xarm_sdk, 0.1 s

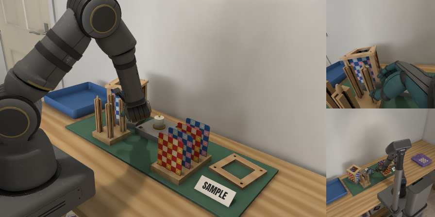R 475 104 117, 2 82 -58, 100 -2 0, 33, tips 13 17 105, 18 62 105, 3 62 105. Base. Camera -167 -582 559, 71 58 -41, 64 -77 3
arm.set_servo_cartesian([474.5, 104.2, 116.6, -179.7, -54.8, 88.4])
arm.set_gripper_position(347)
arm.move_thumb(12.8, 16.5, 104.8)
arm.move_index(17.7, 61.8, 105.1)
arm.move_middle(3.3, 62.2, 105.1)
base.move(0.0, 0.0, 0.0)

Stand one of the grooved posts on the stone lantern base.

arm.set_servo_cartesian([475.6, 109.8, 113.3, -179.8, -54.7, 88.5])
arm.set_gripper_position(348)
arm.move_thumb(12.6, 16.4, 104.7)
arm.move_index(17.8, 61.9, 105.1)
arm.move_middle(3.4, 63.0, 105.1)
base.move(0.2, 0.2, 0.0)
